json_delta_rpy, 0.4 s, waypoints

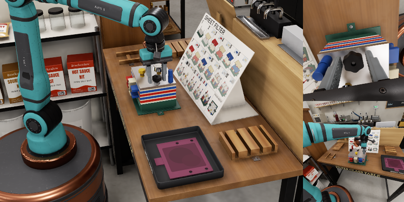R 464 -400 133, 0 0 -100, -99 12 0, 44. Camera -73 -1692 897, 31 79 -52, 92 -39 -4

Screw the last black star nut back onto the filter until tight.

{"arm": {"position": {"x": 0.5, "y": 0.8, "z": 0.0}, "rotation": {"roll": 0.1, "pitch": 0.0, "yaw": 38.4}, "grip": 0.00}}
